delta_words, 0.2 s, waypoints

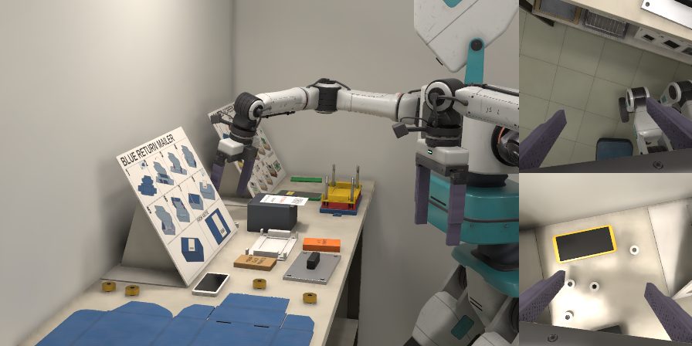R -82 498 1906, -23 96 15, 55 0 83, 128. L 350 413 1354, 0 100 0, -22 0 98, 128. Base. Camera 561, 0 22 97, 100 -1 0

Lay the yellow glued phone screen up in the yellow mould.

R left 39 near 7 ccw 15 tipleft 1 L right 0
